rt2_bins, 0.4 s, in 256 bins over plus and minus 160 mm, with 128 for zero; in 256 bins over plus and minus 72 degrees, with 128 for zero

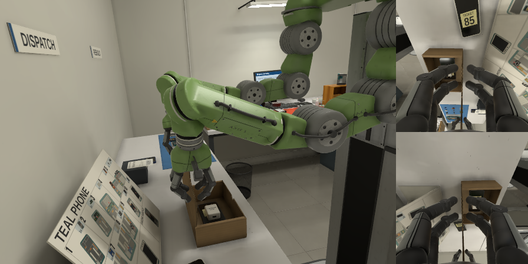R 578 -146 995, -2 26 -97, -100 -1 1, 15, tips 18 -15 146, 18 15 146, -18 15 146, -18 -15 146. L 577 128 996, -1 -26 -97, 100 -1 -1, 15, tips 18 16 146, 18 -15 146, -18 -15 146, -18 15 145. Base. Camera 645 666 1320, -16 -94 -29, -98 19 -8

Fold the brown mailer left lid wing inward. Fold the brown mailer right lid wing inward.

0 128 128 126 128 128 128 240 128 131 129 128 126 129 128 126 129 128 130 129 128 128 126 128 128 128 243 128 123 129 128 132 129 128 132 129 128 124 129 128 128 128
